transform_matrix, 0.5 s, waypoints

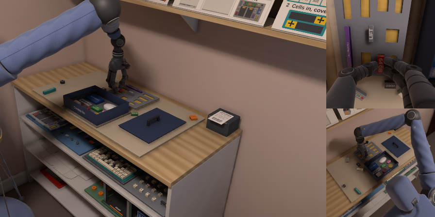R 803 -22 60, 0 0 -100, -98 -20 0, 13, tips 0 -18 176, 15 17 178, -15 17 178. Base. Camera 12 -1432 782, 55 69 -47, 80 -59 7
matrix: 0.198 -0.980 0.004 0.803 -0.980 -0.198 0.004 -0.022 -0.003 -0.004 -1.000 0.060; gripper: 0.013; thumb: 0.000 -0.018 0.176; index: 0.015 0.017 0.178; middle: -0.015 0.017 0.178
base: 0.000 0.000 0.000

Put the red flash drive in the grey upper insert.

matrix: 0.207 -0.978 0.002 0.802 -0.978 -0.207 0.005 -0.022 -0.004 -0.003 -1.000 0.051; gripper: 0.000; thumb: 0.000 -0.003 0.170; index: 0.015 0.005 0.173; middle: -0.015 0.006 0.174
